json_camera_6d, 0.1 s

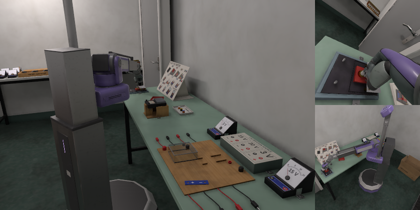R -189 -184 2367, 3 94 33, 7 -33 94, 0, tips 22 45 80, 18 48 117, 6 37 88, -9 31 78, -20 32 71. Base. Camera 606, -4 -95 -31
{"arm": {"position": [-0.189, -0.184, 2.367], "rotation": [-0.997, 0.008, 0.076, 0.069, -0.333, 0.940], "gripper": 0.000, "thumb": [0.022, 0.045, 0.080], "index": [0.018, 0.048, 0.117], "middle": [0.006, 0.037, 0.088], "ring": [-0.009, 0.031, 0.078], "little": [-0.020, 0.032, 0.071]}, "base": [0.000, 0.000, 0.000]}

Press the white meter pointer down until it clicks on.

{"arm": {"position": [-0.188, -0.161, 2.369], "rotation": [-0.997, 0.016, 0.075, 0.067, -0.310, 0.948], "gripper": 0.000, "thumb": [0.022, 0.045, 0.080], "index": [0.016, 0.058, 0.120], "middle": [0.006, 0.036, 0.088], "ring": [-0.009, 0.031, 0.078], "little": [-0.020, 0.032, 0.071]}, "base": [0.000, 0.000, 0.000]}
